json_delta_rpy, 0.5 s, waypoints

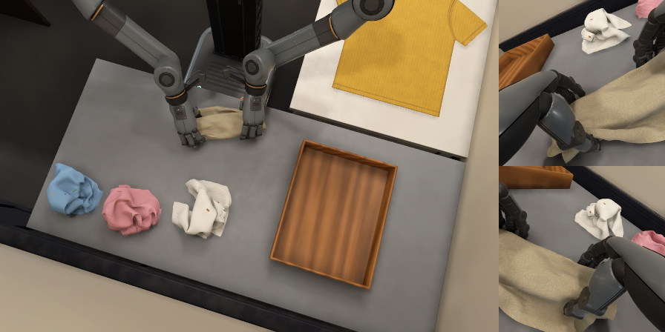R 494 85 22, -7 21 -97, 93 36 1, 65, tips 17 3 124, 27 82 124, 6 88 124, -16 90 121. L 432 216 19, 12 -19 -98, -90 -43 -3, 71, tips 17 -1 124, 28 -93 125, 6 -84 125, -16 -81 120. Base. Camera 787 349 1165, -19 -6 -98, -30 95 0

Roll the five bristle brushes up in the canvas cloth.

{"right": {"position": {"x": 1.2, "y": 0.3, "z": 3.2}, "rotation": {"roll": -0.1, "pitch": 0.1, "yaw": 0.0}, "grip": 0.49, "thumb": {"thumb_x": 0.0, "thumb_y": 7.7, "thumb_z": -0.1}, "index": {"index_x": 0.0, "index_y": -4.3, "index_z": 0.0}, "middle": {"middle_x": 0.0, "middle_y": -3.1, "middle_z": 0.0}, "ring": {"ring_x": 0.0, "ring_y": -2.3, "ring_z": 0.0}}, "left": {"position": {"x": 2.7, "y": 0.9, "z": 2.4}, "rotation": {"roll": 0.0, "pitch": -0.1, "yaw": 0.0}, "grip": 0.55, "thumb": {"thumb_x": 0.0, "thumb_y": -8.2, "thumb_z": 0.1}, "index": {"index_x": 0.0, "index_y": 1.0, "index_z": 1.0}, "middle": {"middle_x": 0.0, "middle_y": 5.0, "middle_z": 0.0}, "ring": {"ring_x": -0.5, "ring_y": -3.0, "ring_z": 0.6}}, "base": {"forward": -0.1, "left": 0.0, "turn_left": 0.0}}
